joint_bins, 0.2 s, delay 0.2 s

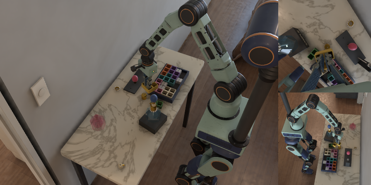R joints 17 36 8 114 -9 30 -67, 468 -78 126, 0 0 -100, 91 -42 0, 6. Torso joints 407. Base. Camera -28 911 1395, 31 -56 -77, -88 -47 -2

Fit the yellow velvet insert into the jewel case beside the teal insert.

154 127 132 139 116 119 90 0 128 128 128 128
